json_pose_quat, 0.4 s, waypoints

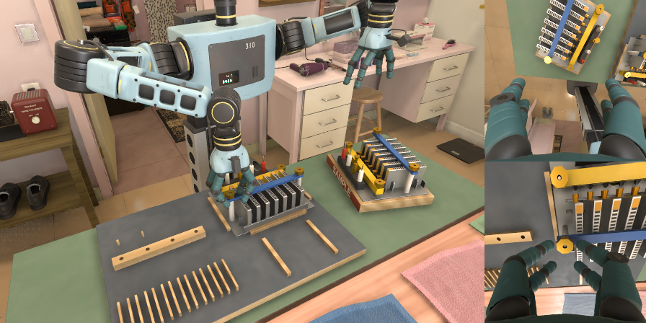R 447 -228 115, 8 -1 -100, 18 98 0, 31, tips 19 -23 131, 19 24 131, -19 21 131, -19 -22 131. L 407 246 292, 0 0 -100, 0 -100 0, 112, tips 19 66 131, 19 -66 131, -19 -66 131, -19 66 131. Base. Camera 964 -511 607, -71 43 -56, 53 85 -3
{"right": {"position": [0.447, -0.228, 0.115], "rotation": [0.041, 0.091, 0.995, -0.003], "gripper": 0.031, "thumb": [0.019, -0.023, 0.131], "index": [0.019, 0.024, 0.131], "middle": [-0.019, 0.021, 0.131], "ring": [-0.019, -0.022, 0.131]}, "left": {"position": [0.407, 0.246, 0.292], "rotation": [0.000, -1.000, 0.000, 0.001], "gripper": 0.112, "thumb": [0.019, 0.066, 0.131], "index": [0.019, -0.066, 0.131], "middle": [-0.019, -0.066, 0.131], "ring": [-0.019, 0.066, 0.131]}, "base": [0.000, 0.000, 0.000]}

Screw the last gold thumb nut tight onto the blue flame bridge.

{"right": {"position": [0.443, -0.214, 0.115], "rotation": [0.038, -0.356, 0.933, 0.015], "gripper": 0.030, "index": [0.019, 0.023, 0.131], "middle": [-0.019, 0.023, 0.131]}, "left": {"rotation": [0.000, -1.000, 0.000, 0.000]}}
